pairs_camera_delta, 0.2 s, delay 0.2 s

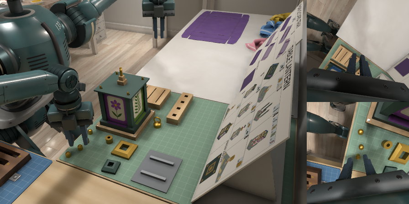R -217 112 777, 3 82 57, 100 -8 6, 30. L 20 -249 986, 3 82 57, 100 -3 0, 11. Base. Camera 563, -3 -82 -57

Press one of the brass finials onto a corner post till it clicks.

R: position x=+1 y=+16 z=+11 | L: position x=+0 y=+0 z=+0
